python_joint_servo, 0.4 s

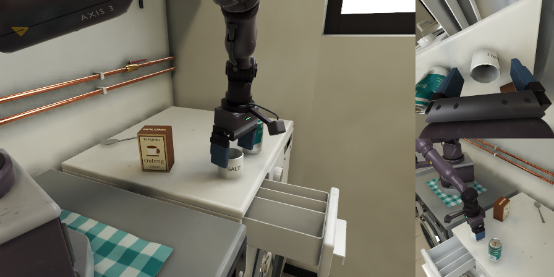R joints 39 70 53 90 -59 53 -63, 456 -19 63, -1 9 -100, -100 -9 0, 94. Camera 15 -365 338, 66 64 -40, 68 -73 -3
arm.servo_j([0.684, 1.217, 0.925, 1.565, -1.034, 0.931, -1.093])
arm.gripper.move(0.094)

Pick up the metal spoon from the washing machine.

arm.servo_j([0.635, 1.117, 1.045, 1.598, -0.982, 1.058, -1.155])
